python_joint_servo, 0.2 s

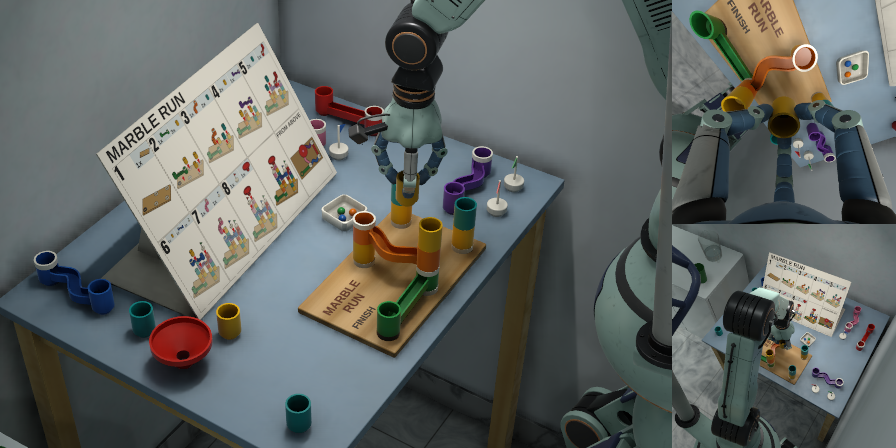R joints -15 16 124 -3 32 73, 366 106 175, 1 1 -100, 57 -82 -1, 27, tips 0 -22 144, 19 10 144, -18 11 144. Torso joints 272. Base. Camera -347 1207 1202, 47 -60 -65, -80 -61 -1
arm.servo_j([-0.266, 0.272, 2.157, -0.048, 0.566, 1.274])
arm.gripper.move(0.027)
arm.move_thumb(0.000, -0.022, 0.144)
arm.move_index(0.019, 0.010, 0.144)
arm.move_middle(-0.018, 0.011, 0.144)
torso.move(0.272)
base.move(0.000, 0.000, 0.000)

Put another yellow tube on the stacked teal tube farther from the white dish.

arm.servo_j([-0.177, 0.197, 2.265, -0.047, 0.536, 1.177])
arm.gripper.move(0.012)
arm.move_thumb(0.000, 0.002, 0.131)
arm.move_index(-0.013, -0.006, 0.121)
arm.move_middle(0.012, -0.009, 0.122)
